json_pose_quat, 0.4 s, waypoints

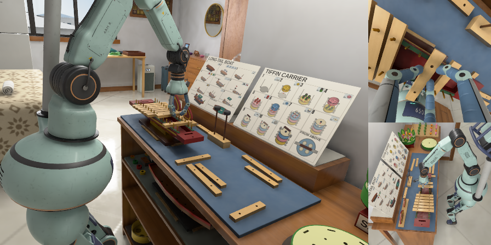R 410 107 141, 2 -2 -100, 0 -100 2, 29, tips 0 -23 147, 19 12 147, -18 12 146. Base. Camera -144 -860 501, 49 80 -34, 86 -50 7
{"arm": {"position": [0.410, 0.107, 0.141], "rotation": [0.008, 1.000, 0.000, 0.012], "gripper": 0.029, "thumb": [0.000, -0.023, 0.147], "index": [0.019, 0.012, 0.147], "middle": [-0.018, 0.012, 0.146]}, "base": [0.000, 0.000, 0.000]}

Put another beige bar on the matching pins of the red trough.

{"arm": {"position": [0.409, 0.107, 0.121], "gripper": 0.014, "thumb": [0.000, -0.014, 0.143], "index": [0.015, 0.006, 0.145], "middle": [-0.017, 0.006, 0.145]}}
